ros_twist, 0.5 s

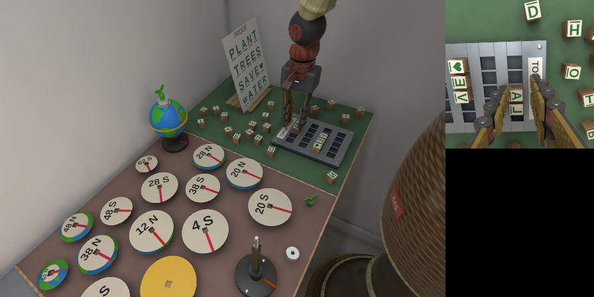R 400 -299 69, -1 0 -100, 93 -36 -1, 29. Base. Camera 438 338 602, 21 -66 -72, -97 -21 -8

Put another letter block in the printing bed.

twist: {linear: {x: 0.227, y: -0.024, z: 0.014}, angular: {x: 0.01, y: -0.01, z: -0.06}}
gripper: {position: 0.029}
cmd_vel: {linear: {x: 0.000, y: 0.000}, angular: {z: 0.000}}
